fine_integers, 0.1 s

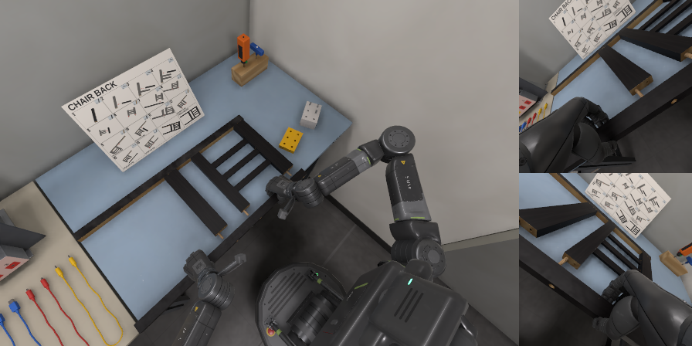R 474 -154 27, -2 0 -100, 100 3 -2, 26, tips 15 18 125, 20 59 125, 4 58 126, -13 58 121, -28 56 109. L 470 192 28, -1 0 -100, -100 1 1, 26, tips 16 -25 124, 21 -66 125, 4 -66 125, -13 -66 122, -27 -66 109. Base. Camera 328 161 930, 26 -35 -90, -71 -70 7
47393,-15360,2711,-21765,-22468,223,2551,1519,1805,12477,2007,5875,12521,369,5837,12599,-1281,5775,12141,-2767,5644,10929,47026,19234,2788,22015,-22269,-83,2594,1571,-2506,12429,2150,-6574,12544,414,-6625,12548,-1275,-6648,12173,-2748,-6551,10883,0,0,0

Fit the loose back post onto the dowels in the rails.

47729,-15361,1634,-21842,-22408,229,1061,1639,5711,11177,1992,4326,11909,478,4546,11990,-1135,5111,11912,-2624,5331,10832,47347,19235,1758,22103,-22170,-85,1146,1932,-6104,10930,2047,-4692,11911,389,-5566,12211,-1175,-6048,11973,-2648,-6351,10883,22,-1,0
